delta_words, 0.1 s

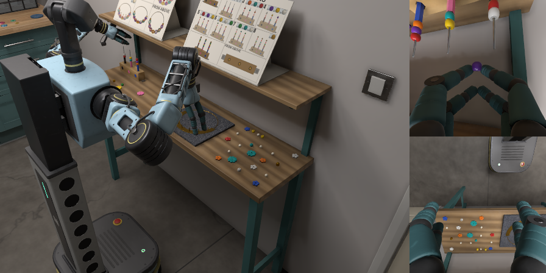R -56 635 974, 0 100 0, -67 0 74, 112, tips 19 -66 131, 19 66 131, -19 66 131, -19 -66 131. L -434 709 1929, 76 55 36, -43 0 90, 9, tips 19 11 131, 19 -14 131, -19 -8 129, -19 7 129. Base. Camera 1706, 0 58 81, 100 -1 0

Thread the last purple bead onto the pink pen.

R right 0m500500500r500500500 L away 1 tipaway 0 close 9t500496499i501506498m500501500r500499499 B500500500
